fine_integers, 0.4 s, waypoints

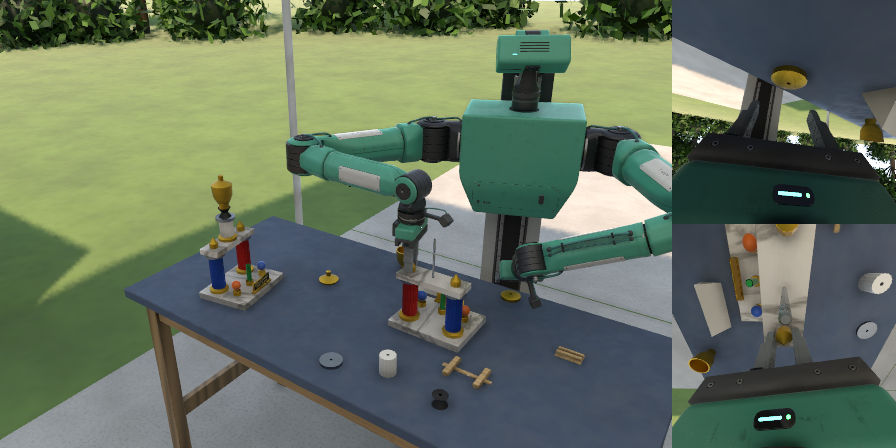R 484 -227 173, 0 1 -100, 99 -13 0, 24. L 289 20 62, -72 -19 -67, 25 -97 0, 72. Base. Camera 1739 17 869, -86 -30 -42, -32 95 -3
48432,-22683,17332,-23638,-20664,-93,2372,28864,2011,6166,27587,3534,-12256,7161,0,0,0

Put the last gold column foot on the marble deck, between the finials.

48434,-22664,17412,-30192,-8555,-14,1781,28828,2020,6163,27590,3533,-12255,7161,0,-19,0
